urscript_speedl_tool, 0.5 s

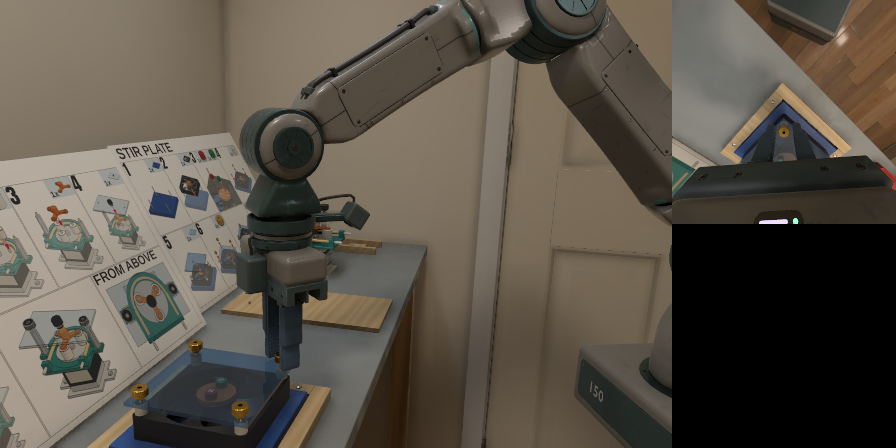R -54 267 547, 0 100 0, 54 0 -84, 25. Base. Camera 341, 0 22 98, 100 -2 0

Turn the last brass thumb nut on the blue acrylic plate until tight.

speedl(in_tool([-0.001, 0.000, 0.001, -0.01, 0.00, -2.10]), a=5)
rq_move(198)
set_base([0.000, 0.000, 0.000])
